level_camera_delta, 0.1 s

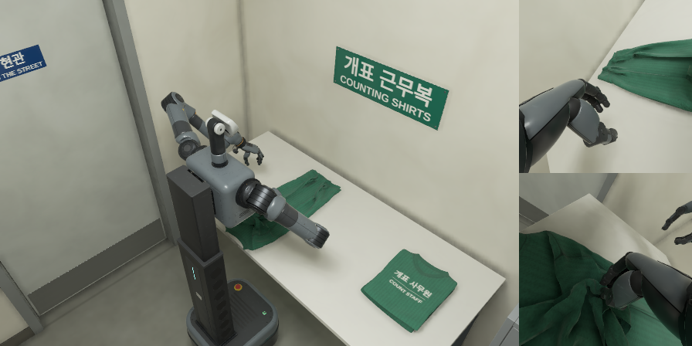R -57 1632 1562, -1 100 -1, -51 0 86, 0, tips 17 45 120, 24 57 124, 6 56 123, -13 53 121. L -90 1506 1824, -1 100 0, -98 -1 -20, 44, tips 16 -17 123, 26 -77 124, 6 -78 125, -15 -77 121. Base. Camera 1668, -2 65 76, 100 4 0

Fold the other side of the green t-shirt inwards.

R500497500t503517492i499485494m500495498r500500500 L500500500500500500501t500500500i500500500m500500500r500500500 B500500500
